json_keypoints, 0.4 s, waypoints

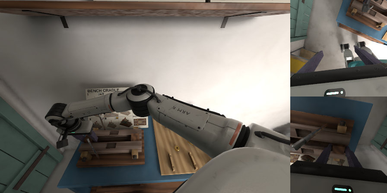R 562 45 102, 18 -10 -98, 51 86 0, 55. L 300 230 348, 0 0 -100, 0 -100 0, 128. Base. Head -33 35. Camera 144 -48 603, 69 -45 -58, -54 -84 0
{"right": {"points": [539.7, 57.4, 219.7, 542.5, 12.6, 102.3, 580.6, 77.4, 102.5]}, "left": {"points": [299.6, 230.1, 467.6, 299.8, 156.1, 347.6, 299.5, 304.1, 347.6]}, "base": [0.0, 0.0, 0.000], "head": [-0.576, 0.615]}

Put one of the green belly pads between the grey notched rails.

{"right": {"points": [532.2, 47.7, 283.6, 535.5, 4.4, 166.1, 572.0, 66.6, 166.3]}, "left": {"points": [299.3, 230.0, 467.6, 299.5, 156.0, 347.6, 299.2, 304.0, 347.6]}, "base": [0.0, 0.0, 0.001]}
